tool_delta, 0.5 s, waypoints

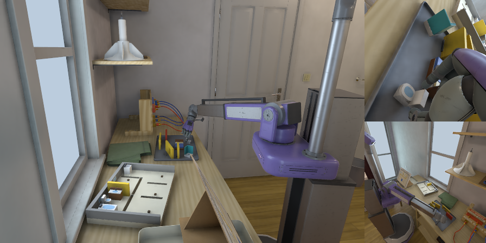R 44 631 1559, -26 97 3, -12 0 -99, 17, tips 15 22 122, 15 73 123, 6 36 87, -9 31 78, -19 32 71. Base. Camera 1471, 0 30 95, 100 -1 0

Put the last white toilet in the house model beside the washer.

R500500500500500500488t499508500i500490499m500500501r500500500l500500500 B500500500
